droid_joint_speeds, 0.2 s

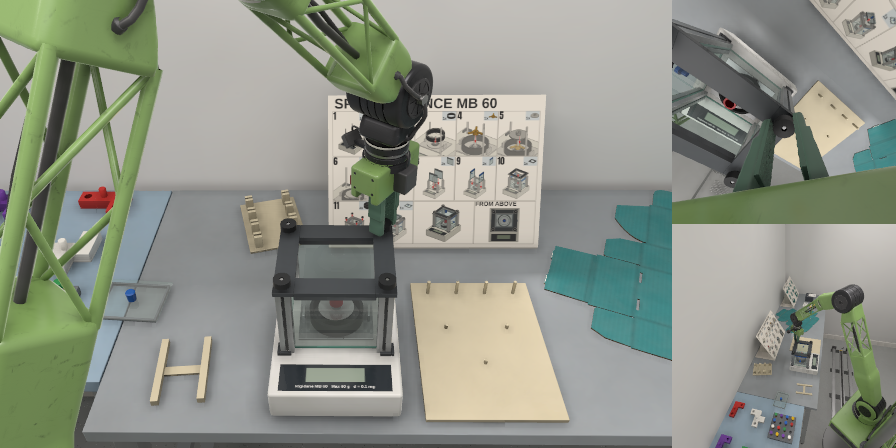R joints 1 26 110 0 45 90, 754 -17 202, 0 0 -100, 100 -2 0, 24. Torso joints 577. Base. Camera 130 -398 814, 61 47 -64, 60 -80 -1

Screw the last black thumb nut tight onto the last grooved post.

[-0.02, -0.01, 0.02, -0.04, -0.03, 1.56, 0.86, 0.000, 0.000, 0.000, 0.00]
